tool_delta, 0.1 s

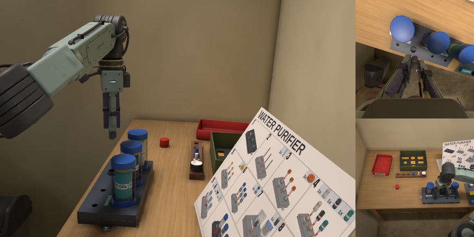R -167 275 847, 0 100 -1, 27 -1 -96, 18. Base. Camera 459, 1 29 96, 100 -4 0

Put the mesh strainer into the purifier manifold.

R498496547501500497492 B500500500
